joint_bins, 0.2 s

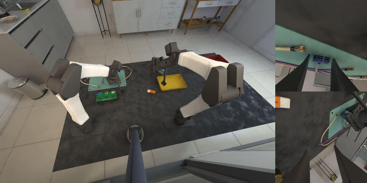R joints 10 -6 116 35 56 15, 364 -139 146, 37 64 -68, -23 77 60, 52. L joints 31 16 115 25 121 50, 421 152 16, 57 27 -78, -43 90 0, 45. Camera -90 -6 633, 55 -5 -83, -8 -100 0

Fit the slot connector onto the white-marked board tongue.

128 128 128 128 128 128 177 128 128 128 128 126 127 153
